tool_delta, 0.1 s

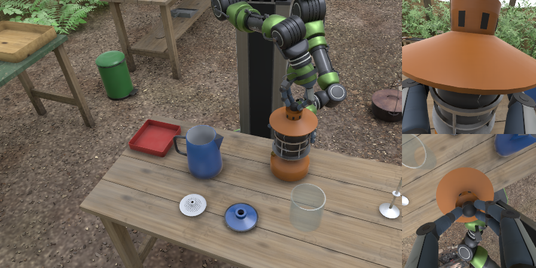R 225 696 890, -9 99 9, -70 -13 70, 21, tips 0 -20 145, 12 18 146, -12 18 146. L 224 817 896, -53 9 -85, -85 0 53, 126, tips 0 75 145, 12 -74 147, -12 -74 146. Base. Camera 1002, -7 66 74, 99 11 0

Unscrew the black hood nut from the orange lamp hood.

R499500502500506449482t500526488i500483493m500481493 L500500500t500500500i500500500m500500500 B500500500
